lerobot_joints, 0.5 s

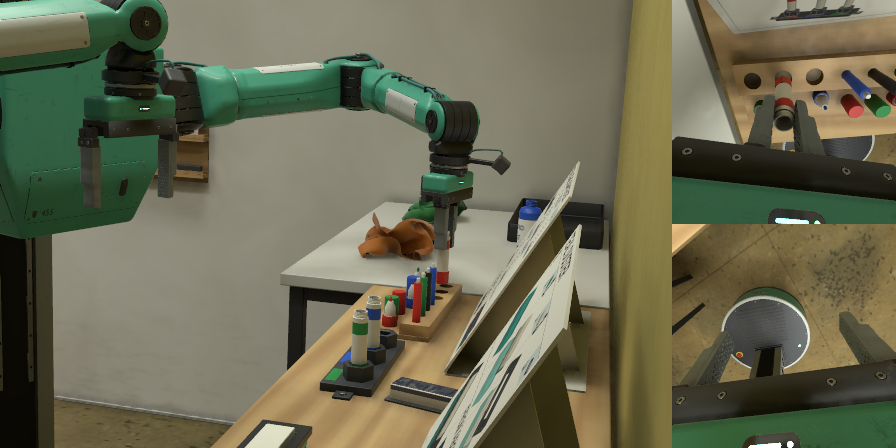R joints 106 50 -86 122 -73 98 -107, 458 -201 255, 0 0 -100, 0 -100 0, 110. L joints 106 68 -111 102 95 -83 37, 558 431 116, 0 0 -100, 7 -100 0, 20. Torso joints 530. Base. Camera 1360 -1026 453, -57 80 -19, 81 58 4
{"right_j1.pos": 106.0, "right_j2.pos": 50.4, "right_j3.pos": -86.1, "right_j4.pos": 121.8, "right_j5.pos": -72.7, "right_j6.pos": 98.2, "right_j7.pos": -107.0, "right_grip.pos": 100, "left_j1.pos": 106.3, "left_j2.pos": 67.6, "left_j3.pos": -111.1, "left_j4.pos": 101.6, "left_j5.pos": 95.0, "left_j6.pos": -82.8, "left_j7.pos": 36.8, "left_grip.pos": 18, "t1.pos": 530.5, "forward.pos": 0.0, "left.pos": 0.0, "turn_left.pos": 0.0}

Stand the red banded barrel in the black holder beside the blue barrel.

{"right_j1.pos": 106.0, "right_j2.pos": 50.3, "right_j3.pos": -86.1, "right_j4.pos": 121.7, "right_j5.pos": -72.7, "right_j6.pos": 98.2, "right_j7.pos": -107.0, "right_grip.pos": 100, "left_j1.pos": 110.1, "left_j2.pos": 59.4, "left_j3.pos": -106.9, "left_j4.pos": 101.8, "left_j5.pos": 100.1, "left_j6.pos": -88.4, "left_j7.pos": 45.4, "left_grip.pos": 12, "t1.pos": 530.3, "forward.pos": 0.0, "left.pos": 0.0, "turn_left.pos": 0.0}
